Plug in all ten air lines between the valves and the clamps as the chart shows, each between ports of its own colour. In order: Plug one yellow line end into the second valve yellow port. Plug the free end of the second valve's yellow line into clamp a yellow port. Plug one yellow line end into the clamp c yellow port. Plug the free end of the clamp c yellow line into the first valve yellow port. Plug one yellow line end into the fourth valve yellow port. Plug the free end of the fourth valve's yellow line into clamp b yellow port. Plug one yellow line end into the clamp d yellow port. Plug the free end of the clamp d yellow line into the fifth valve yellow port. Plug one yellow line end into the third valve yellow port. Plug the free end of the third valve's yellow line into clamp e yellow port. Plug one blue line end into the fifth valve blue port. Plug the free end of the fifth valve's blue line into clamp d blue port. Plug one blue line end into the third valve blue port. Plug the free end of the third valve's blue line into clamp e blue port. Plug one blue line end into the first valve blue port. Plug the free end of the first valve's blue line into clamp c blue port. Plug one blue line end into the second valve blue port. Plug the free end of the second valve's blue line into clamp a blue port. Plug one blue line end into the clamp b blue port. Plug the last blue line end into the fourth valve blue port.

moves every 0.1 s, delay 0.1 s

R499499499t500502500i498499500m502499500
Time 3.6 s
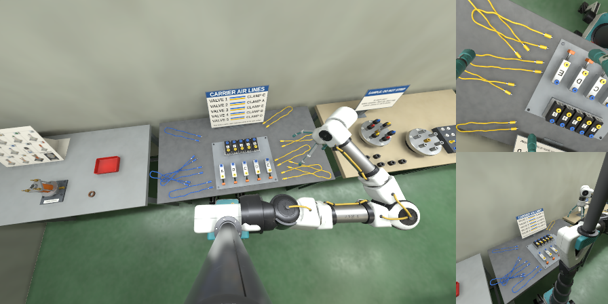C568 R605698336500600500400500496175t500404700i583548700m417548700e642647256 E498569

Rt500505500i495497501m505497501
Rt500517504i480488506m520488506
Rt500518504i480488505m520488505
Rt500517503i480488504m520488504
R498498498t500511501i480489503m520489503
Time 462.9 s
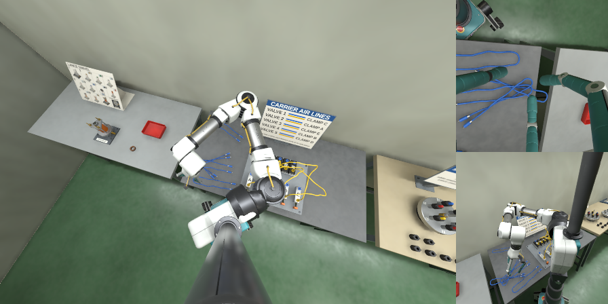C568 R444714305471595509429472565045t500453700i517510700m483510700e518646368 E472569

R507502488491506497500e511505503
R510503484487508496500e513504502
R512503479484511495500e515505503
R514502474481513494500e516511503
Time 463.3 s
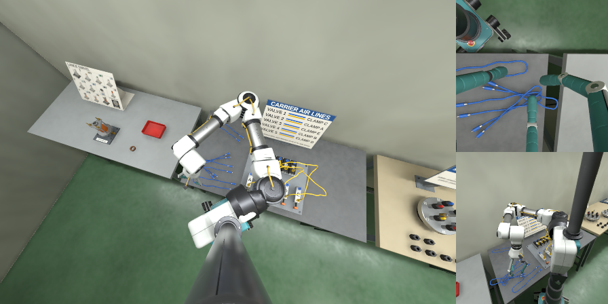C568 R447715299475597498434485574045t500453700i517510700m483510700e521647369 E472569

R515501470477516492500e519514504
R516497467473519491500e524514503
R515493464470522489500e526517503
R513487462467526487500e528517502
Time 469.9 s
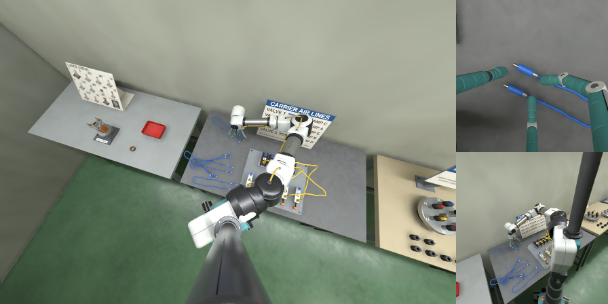C568 R516775394503600497429504570045t500453700i517510700m483510700e587668353 E472569

hold
hold
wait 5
R497501498500499501500
R494504497500497501500
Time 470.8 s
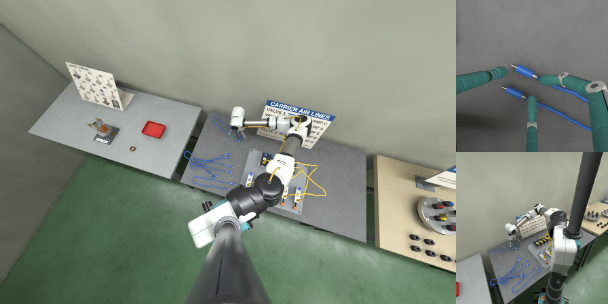C568 R516776394503600498429504570045t500453700i517510700m483510700e587669353 E472569

R491507497500496501500
R491508497500496500500
R493507497
R497506497
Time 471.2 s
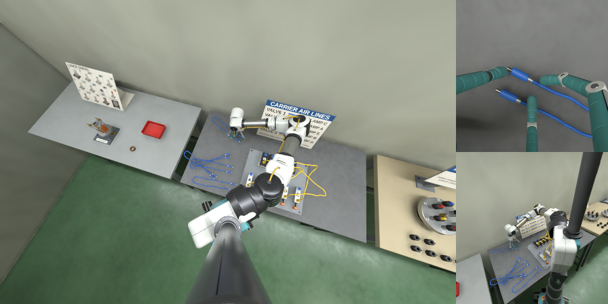C568 R513778393502600497426504567045t500453700i517510700m483510700e585670354 E472569

hold
Rt500500499
Rt500501499
Rt500501498
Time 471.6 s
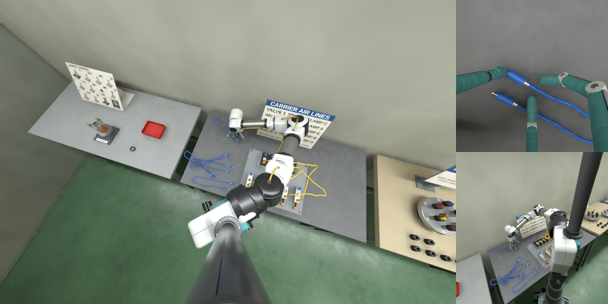C568 R513780393503600497425504566045t500453700i517510700m483510700e585671354 E472569

hold
Rt500501500
Rt500500502i495497501m505497501
Rt500501502
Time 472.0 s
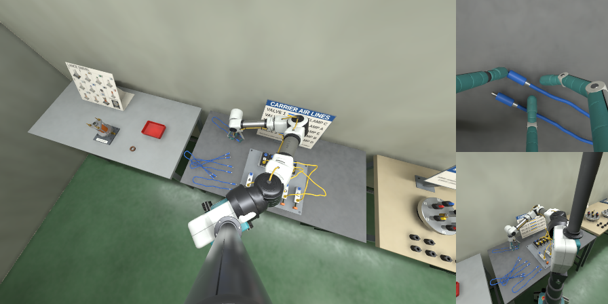C568 R513780393503600497425504566045t500453698i517510700m483510700e585671354 E472569

Rt500501502i494497500m506496500
R500500499i492496499m508496499
Ri493496499m507496499
Rt500501499
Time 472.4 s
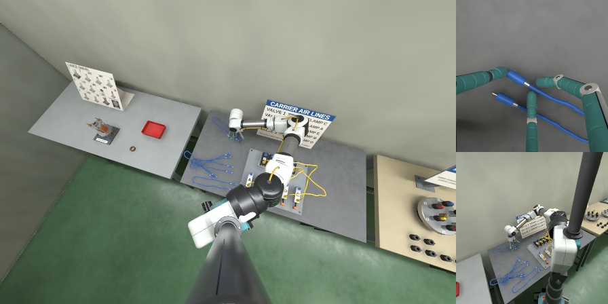C568 R513780393503600497425504566034t500453701i510506700m490506700e585671354 E472569

Rt500501498
Rt500499498
Rt500500498
Rt500501499
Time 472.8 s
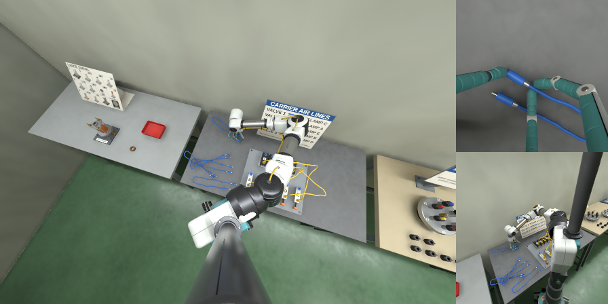C568 R513780393503600497425504566032t500452699i508505700m492504700e585671354 E472569

Rt500502500
Rt500503502
hold
Rt500503502
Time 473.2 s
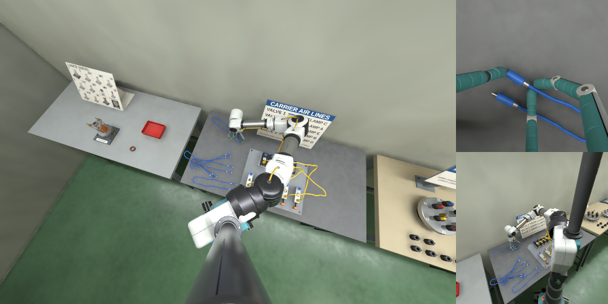C568 R513780393503600497425504566031t500452699i508504700m492504700e585671354 E472569

Rt500504502
R499500499501500501500
R499500498502500502500t500504500
Rt500503498
